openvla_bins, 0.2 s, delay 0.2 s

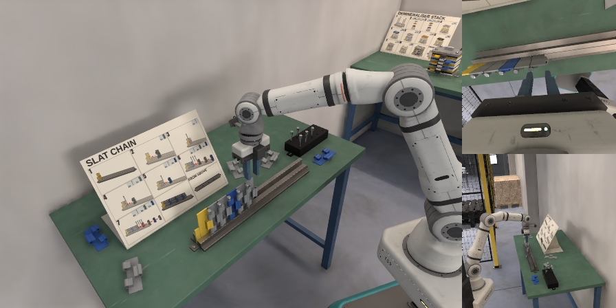R 65 60 981, 6 83 56, 77 -39 50, 25. Base. Camera 782, -6 -81 -58

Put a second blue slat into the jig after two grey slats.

162 114 153 115 157 149 83 128 128 128
